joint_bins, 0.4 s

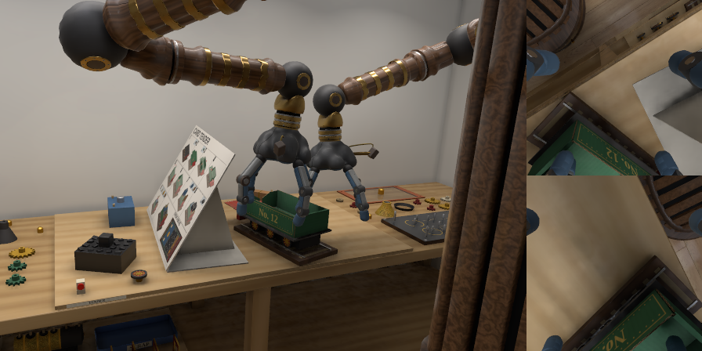R joints 25 78 -115 106 79 -73 -20, 512 -21 104, -15 -4 -99, -25 97 0, 195, tips 0 -107 179, 107 0 179, 0 107 179, -107 0 179. L joints 53 73 -116 133 61 -92 10, 426 194 156, -4 14 -99, -25 96 14, 150, tips 0 85 179, 85 0 179, 0 -84 179, -85 0 179. Torso joints 494. Base. Camera -449 611 479, 88 -39 -25, -40 -92 5

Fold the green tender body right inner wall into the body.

127 139 140 129 141 120 124 254 128 128 128 128 128 128 128 128 128 128 128 128 124 129 137 130 136 124 130 190 128 125 128 125 128 128 128 131 128 131 128 128 127 128 128 128
